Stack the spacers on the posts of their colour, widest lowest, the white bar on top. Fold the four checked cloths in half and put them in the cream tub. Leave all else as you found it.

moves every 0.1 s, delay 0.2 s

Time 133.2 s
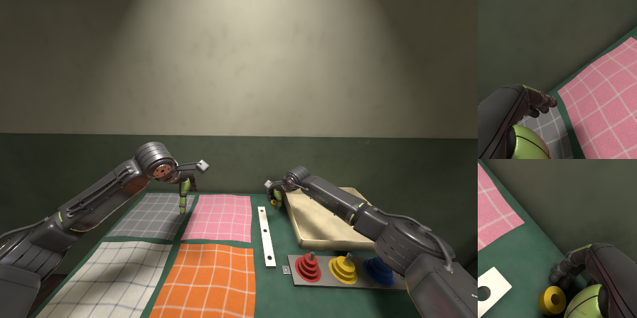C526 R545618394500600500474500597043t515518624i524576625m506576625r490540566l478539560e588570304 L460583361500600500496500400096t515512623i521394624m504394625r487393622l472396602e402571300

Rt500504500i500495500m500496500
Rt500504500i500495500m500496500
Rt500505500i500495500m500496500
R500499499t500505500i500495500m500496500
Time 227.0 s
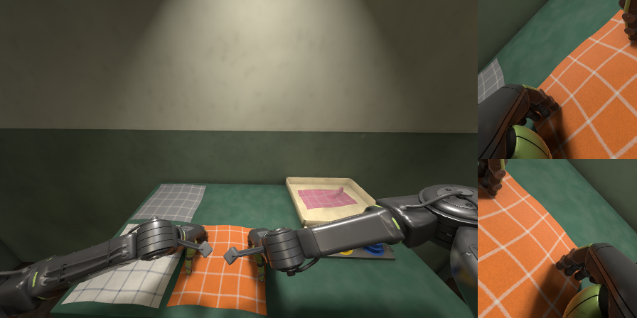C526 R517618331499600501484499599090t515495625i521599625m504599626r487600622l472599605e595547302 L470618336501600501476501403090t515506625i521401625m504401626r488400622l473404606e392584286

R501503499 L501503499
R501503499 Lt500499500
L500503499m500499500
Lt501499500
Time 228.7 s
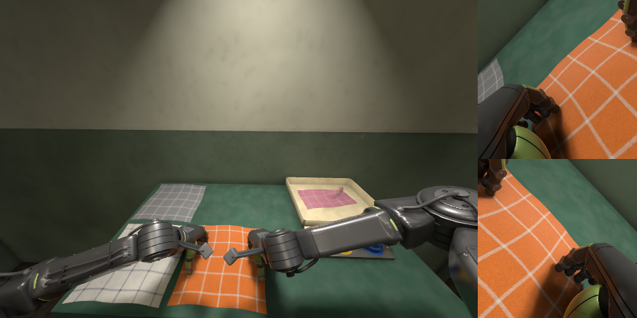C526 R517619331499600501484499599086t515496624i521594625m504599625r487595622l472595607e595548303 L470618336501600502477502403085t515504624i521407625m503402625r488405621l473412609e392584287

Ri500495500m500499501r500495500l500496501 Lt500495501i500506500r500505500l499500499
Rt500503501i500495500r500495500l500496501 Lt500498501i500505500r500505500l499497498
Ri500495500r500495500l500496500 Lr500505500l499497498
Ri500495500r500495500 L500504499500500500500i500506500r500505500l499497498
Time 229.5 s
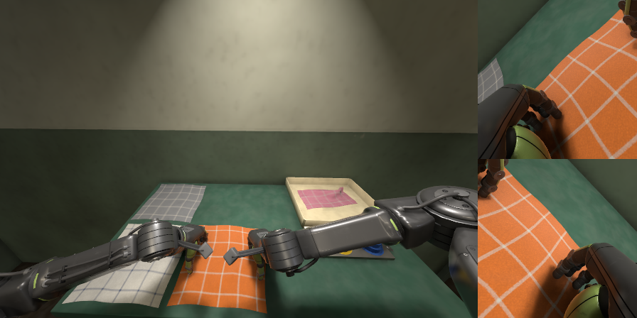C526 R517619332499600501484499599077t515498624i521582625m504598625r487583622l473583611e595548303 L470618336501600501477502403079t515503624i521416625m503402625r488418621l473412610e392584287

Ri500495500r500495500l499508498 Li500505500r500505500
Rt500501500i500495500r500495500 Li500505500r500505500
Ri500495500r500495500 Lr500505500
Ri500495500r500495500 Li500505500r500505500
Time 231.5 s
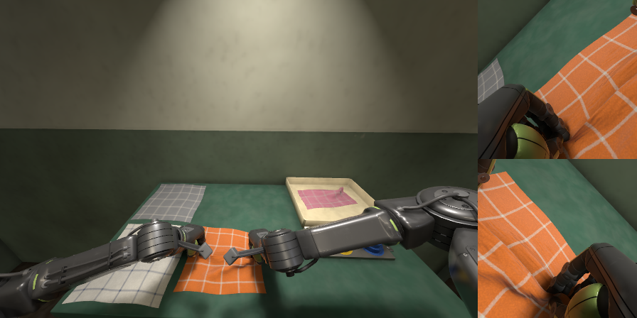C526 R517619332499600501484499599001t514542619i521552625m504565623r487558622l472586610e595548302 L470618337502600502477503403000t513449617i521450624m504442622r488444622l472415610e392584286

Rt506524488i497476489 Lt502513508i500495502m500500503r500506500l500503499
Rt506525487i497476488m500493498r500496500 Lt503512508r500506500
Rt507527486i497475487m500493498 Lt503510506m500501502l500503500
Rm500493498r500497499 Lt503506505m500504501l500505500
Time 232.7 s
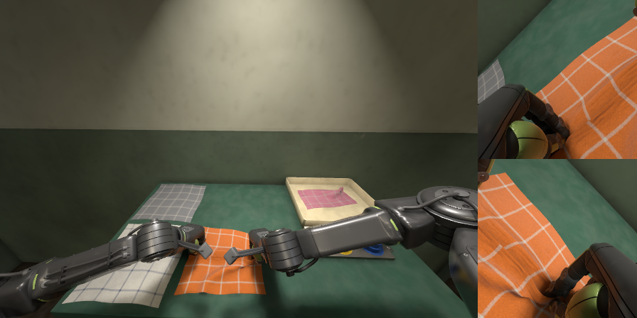C526 R517619332499600502484498599000t512542620i521550625m505562623r487550621l472585610e595548303 L470618337502600503477503403000t512449622i521445626m504441625r488451622l472431609e392584286

R501498497 L500499497t507473482i497522489
R501495497 L501496497i497516491l501503500
R500493498t509526486m500492497r500499500 L501493498
hold
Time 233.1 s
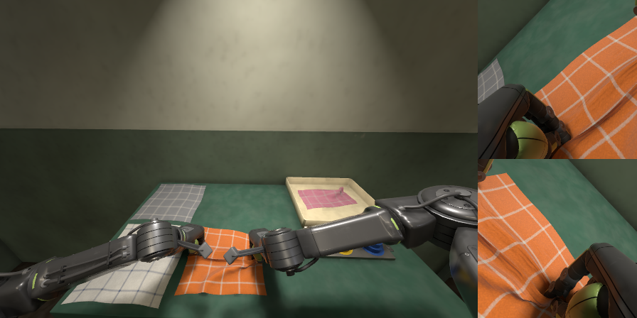C526 R517618331499600500484499599000t509547619i521547624m505561624r487550621l472585610e595547302 L470618336501600501477502403000t512445620i521453623m504441625r488450622l472448609e392584286

Ri497481490
Rt511521488
Rt511522488m500490496r500498500
Lr500499500l500499500
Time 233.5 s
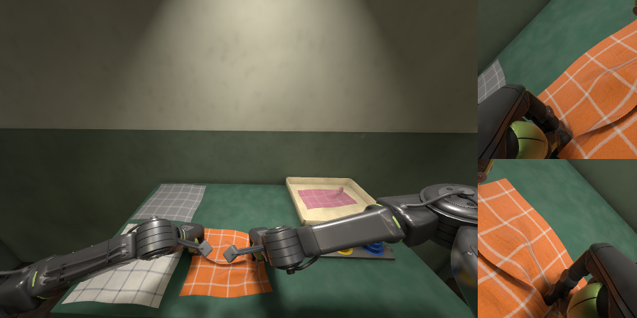C526 R517617331499600500484499599000t508548618i521543623m505562624r487549622l472585610e595546302 L470617336501600501477501403000t512445620i521453623m504441625r488450622l473448610e392583287

Lt506482488i499511495m501510496
Lt504489493i500507498m500508497
Lt503497497i502503500m500505498
Lt503504501i503499502m500503500
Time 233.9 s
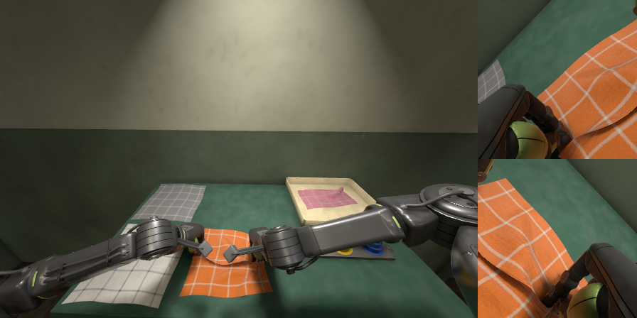C526 R517617331499600500484499599000t507549618i521543623m504562624r487548622l472585610e595546302 L470616336501600501477502403000t510446619i519452624m504441626r488449622l473447609e392583287

Lt501507502i501496502m500501500
hold
Lt501505501
hold
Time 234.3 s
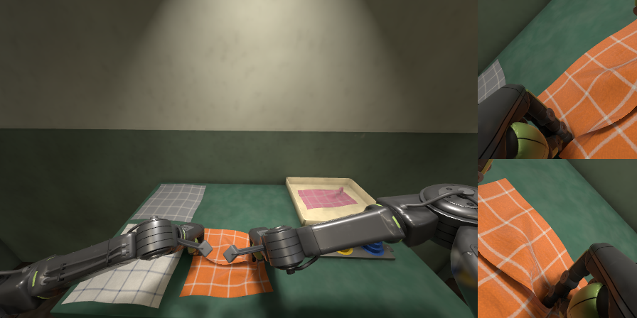C526 R517617331499600500484499599000t507549618i521542623m504562624r487548622l472585610e595546302 L470616336501600501477502403000t512450620i523451625m503442626r488449622l472447610e392583287

Lt501507502i502495501m500499500r499497500l499498500
R501498499500500502500 L500498499500499500500t500520504i503484503m500489501r499490501l498487502
R501498499500500503500 L500496499t500536503i502470503m500481501r499473501l498475502
R501498499499499504500 L501495499500499500500t501537501i501467502m501477500r500471500l500469500
R501498499499499505500 L501495499500498500500i500477499r501479499l501481499
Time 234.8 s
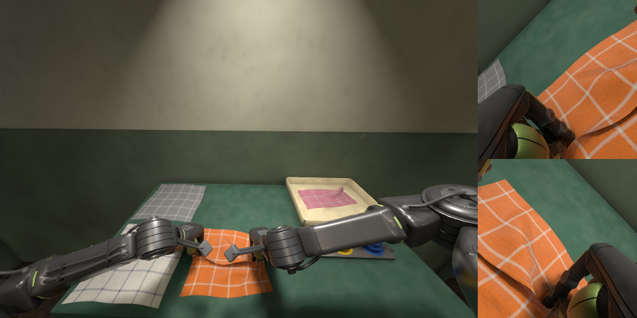C526 R517617331497600500484499599000t507549618i521542623m504562624r487548622l472585610e596547301 L470616336501600501477501403018t512469624i525439628m503432627r487438623l470435612e392583287

R502498500500499505500 L501495499500497500500t502512500i498484498m501488499r501489499l501487497
R502498500500500505500 L501495499i498492497r501493499l502494498
R501498499499500505500 L502495499500498501500i498495498
R501498499499499505500 L503495499500497500500
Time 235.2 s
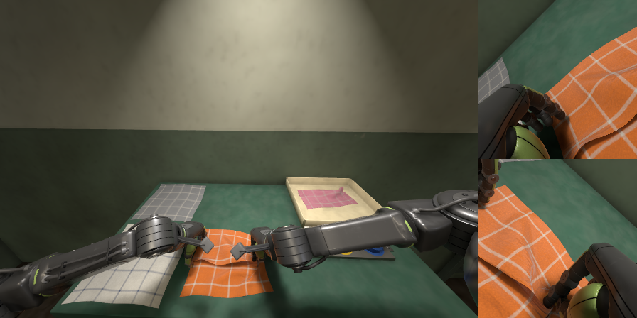C526 R517616331490599499483499598000t507549618i521542623m504562624r487548622l472585610e600548299 L470614336501600501480501402065t513494624i523414627m504414626r488415622l471412609e393583288

R501498499499499504500 L504496499500497500500t501500500i499499499
L505497498500498500500t501500501i499500499
R501499499500500501500 L505499498500498500500
L504500498500498500500
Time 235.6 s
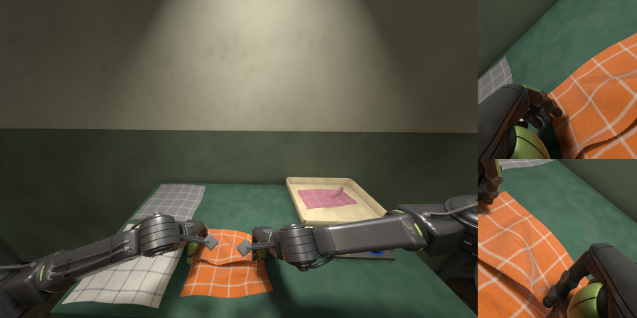C526 R517616331485599498482499598000t507549618i521542623m504562624r487548622l472585610e603549298 L471613336501600501484501401066t514494624i522413626m504413626r488412622l473410609e395583290

L504500499500498500500
L504499499500498500500
L503499499
L502499499500499500500
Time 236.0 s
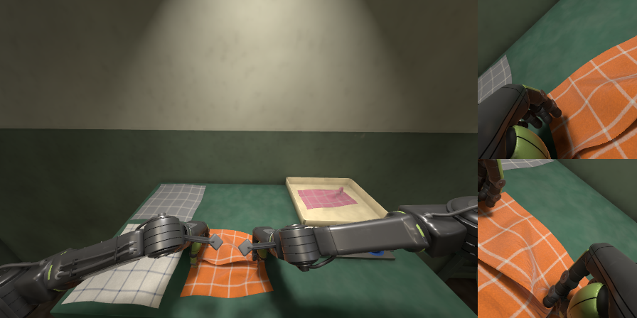C526 R517616331484599498482499598000t507549618i521542623m504562624r487548622l472585610e603549297 L473613335501600501487501401066t515494625i521413625m504413626r488412622l473410609e397584292

hold
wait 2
L500500499
R500499500 L500503499
L501505499
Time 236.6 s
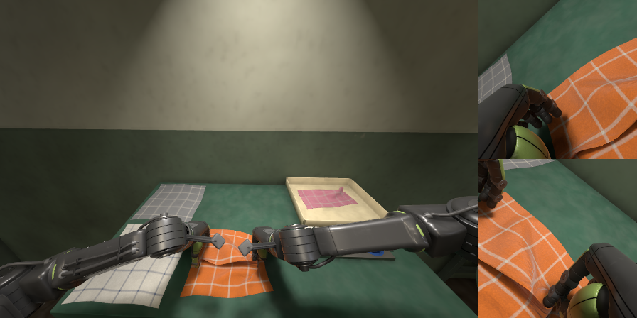C526 R517616331484599498482499598000t507549618i521542623m504562624r487548622l472585610e603549297 L474613335501600501488501401066t515494625i521413625m504413626r488412622l473410609e397584292

L501505499
R500499499 L500504499
L500502499
hold
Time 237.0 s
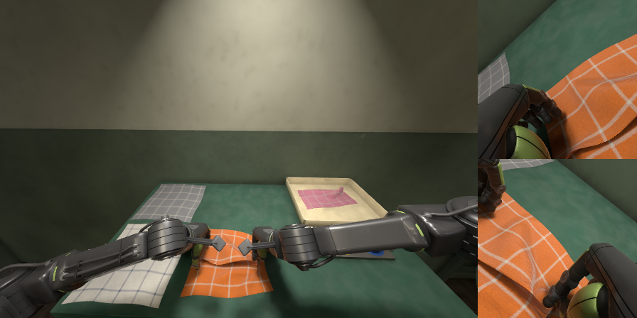C526 R517616331484599498482499598000t507549618i521542623m504562624r487548622l472585610e603549297 L474615335501600501488501401066t515494625i521413625m504413626r488412622l473410609e397585291

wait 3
L500499499
R501500499
hold
L500499499
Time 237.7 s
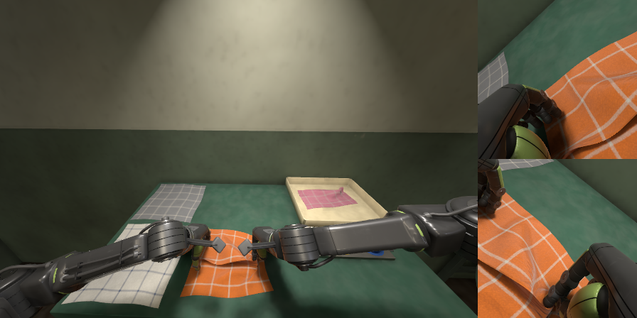C526 R517616331484599498482499598000t507549618i521542623m504562625r487548622l472585610e603549297 L474616335501600501488501401066t515494625i521413625m504413626r488412622l473410609e397586291

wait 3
L500499498
L500500497
L500502497
L500502498
L500502499
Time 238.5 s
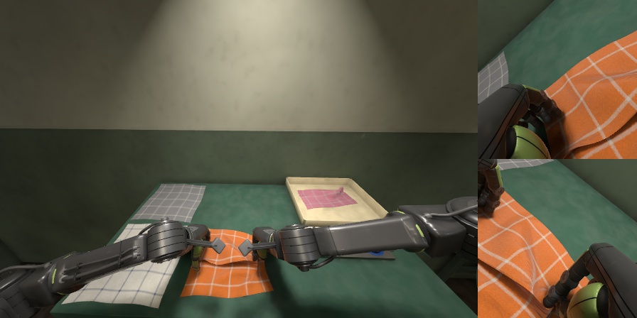C526 R517616331484599498482499598000t507549618i521542623m504562625r487548622l472585610e603550297 L473616335501600501488501401066t515494625i521413625m504413626r488412622l473410609e397586291

L500502499
L500502499
L500502499
L500502499
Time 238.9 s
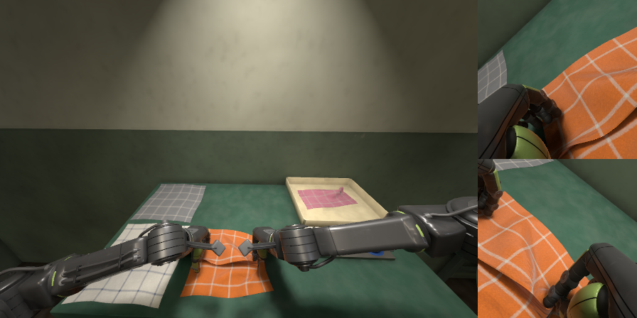C526 R517616331484599498482499598000t507549618i521542623m504562625r487548622l472585610e603550297 L473618334501600501488501401066t515494625i521413625m504413626r488412622l473410609e397586290

L501503499
hold
hold
L500502498t501499500
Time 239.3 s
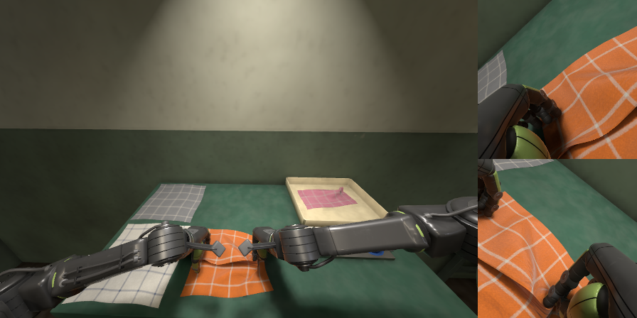C526 R517616331484599498482499598000t507549618i521542622m504562625r487548622l472585610e603550298 L473618335501600501488501401066t514494625i521413625m504413625r488412622l473410609e397587291

L500502498
hold
Lt501499499
hold
Lt502499500
Lt501500500
Lt500493500i500505500m500505500r500505500l500506500
Lt500494500
Lt500494500i500505500r500505500l500505500
L500503498t500494500i500505500m500505500r500505500l500505500
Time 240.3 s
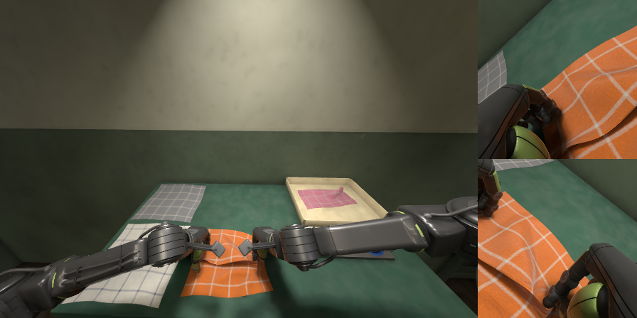C526 R517616331484599498482499598000t507549618i521542622m504562625r487548622l472585610e603550297 L473618335501600502488502401062t515492624i521415625m504413625r488415622l473414609e397587290

Li500505500r500505500l500506500
L500502498i500505500m500501500r500505500
Lt500494500i500505500r500505500l500505500
Li500505500r500505500l500505500
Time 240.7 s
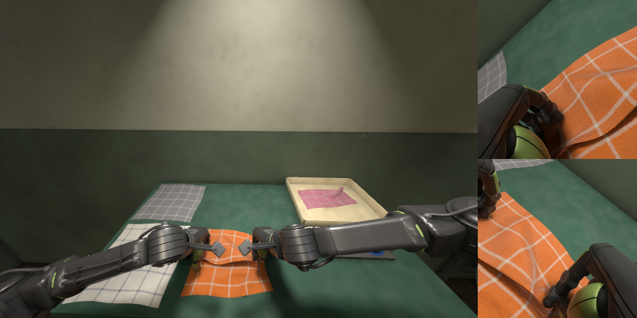C526 R517616331484599498482499598000t507549618i521542622m504562625r487548622l472585610e603550298 L473618335501600501488502401056t515489624i521422625m504414625r488422622l473422609e397587290

Lt500495500i500505500r499505500l500505500
Lt500495500i500506500m500500501r499505500l500505500
Lt500494500r500505500l500505500
L500503499i500507499r500505500l500505500
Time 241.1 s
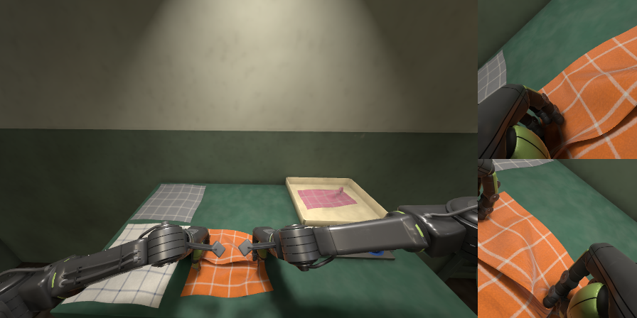C526 R517616331484599498482499598000t507549618i521542622m504562625r487548622l472585610e603550297 L473618335501600501488502401053t515487624i521425626m504414625r487427622l473427609e397587290

Lt500495500i500506500r500505500l500505500
L500502499i500505500r500505500l500505500
Lt500495500i500505500r500505500l500505500
Lt500494500i500506500r500505500l500505500
